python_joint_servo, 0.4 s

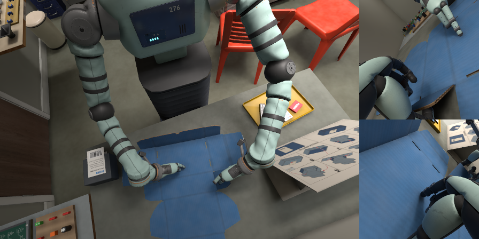R joints 28 22 -23 76 90 -88 -40, 452 -125 11, 1 1 -100, 8 100 1, 61, tips 13 -12 102, 13 88 104, 5 37 63. L joints 50 29 -58 58 122 -44 -57, 538 61 37, 9 -26 -96, -31 91 -27, 28, tips 13 -11 91, 13 -68 91, 5 -37 62. Torso joints 328. Base. Camera 555 -33 803, -38 -1 -93, 25 96 -11
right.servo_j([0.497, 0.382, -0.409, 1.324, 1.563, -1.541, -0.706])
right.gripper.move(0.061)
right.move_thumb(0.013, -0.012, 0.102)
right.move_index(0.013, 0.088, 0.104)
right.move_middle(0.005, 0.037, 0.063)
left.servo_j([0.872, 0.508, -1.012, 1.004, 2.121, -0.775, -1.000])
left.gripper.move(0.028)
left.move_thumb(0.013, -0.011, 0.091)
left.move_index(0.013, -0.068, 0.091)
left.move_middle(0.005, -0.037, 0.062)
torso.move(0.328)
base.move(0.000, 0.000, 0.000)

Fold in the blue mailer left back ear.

right.servo_j([0.495, 0.365, -0.410, 1.273, 1.543, -1.517, -0.750])
right.gripper.move(0.046)
right.move_thumb(0.012, -0.004, 0.103)
right.move_index(0.014, 0.074, 0.107)
right.move_middle(0.005, 0.036, 0.063)
left.servo_j([0.954, 0.478, -1.103, 1.070, 2.032, -0.691, -0.831])
left.move_thumb(0.013, -0.012, 0.090)
left.move_index(0.013, -0.067, 0.091)
left.move_middle(0.005, -0.037, 0.063)
